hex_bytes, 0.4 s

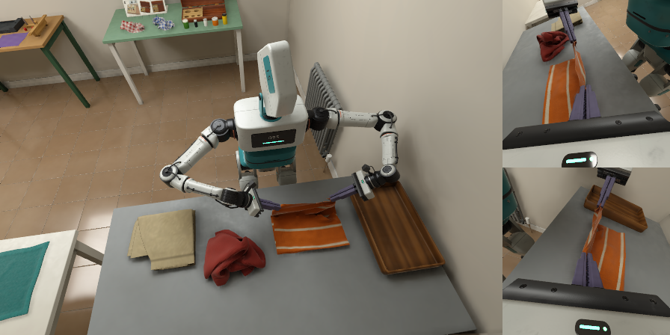R 76 1030 499, 78 62 10, 27 -19 -94, 2. L 338 1026 537, -78 62 -10, -1 14 99, 3. Base. Camera 1143, -3 82 58, 100 4 0

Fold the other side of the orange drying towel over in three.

7C796F7F77EC885B29F4B7D36837E080D8714E8FFF800800800
